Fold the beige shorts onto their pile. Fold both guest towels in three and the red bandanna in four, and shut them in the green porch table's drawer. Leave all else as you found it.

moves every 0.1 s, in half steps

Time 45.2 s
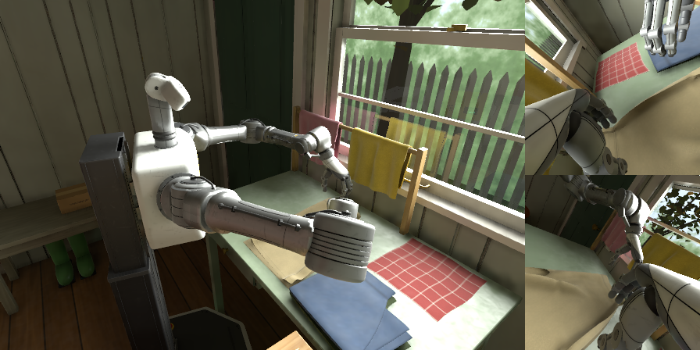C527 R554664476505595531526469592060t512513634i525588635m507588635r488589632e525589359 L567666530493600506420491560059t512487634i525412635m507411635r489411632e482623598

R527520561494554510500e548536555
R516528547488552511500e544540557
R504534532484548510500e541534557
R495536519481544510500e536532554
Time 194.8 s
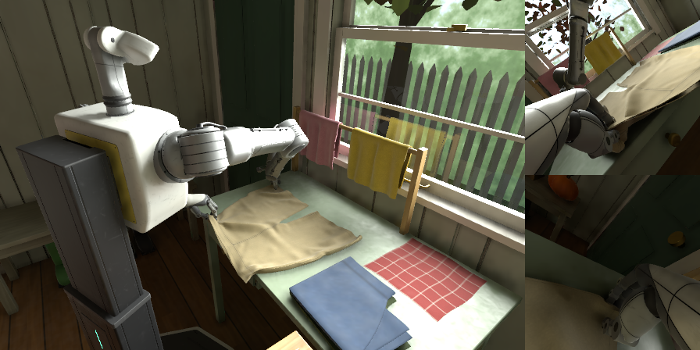C527 R511696600514599502486500599023t516533632i524569634m507575635r489574631e518596501 L441690524539592510411540478000t520445629i523432637m505440634r489443632e346621574

Rt498489502i501508502m500503501r500505500 Lt502475485
Rt498491502i501508502 Lt502475485
Rt499496501i500505501m500500501r500499500 Lt502475485
Rt500502500i500502501m500499500r500496500 Lt502475485
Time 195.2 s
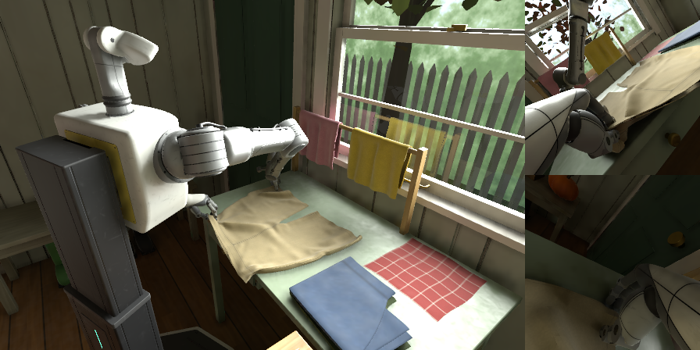C527 R511696599514599502486500599035t514525634i525574635m507577636r489576631e518595501 L441690524539592510411540478000t520445629i523432637m505440634r489443632e346621574

Rt501508499i500498500m500498499r500494500 Lt502475485
Rt501517496i499493498m500496498 Lt502475485
Rt503527491i499486496m500492497r500497500 Lt502475485
Rt502522493r500498500 Lt502475485
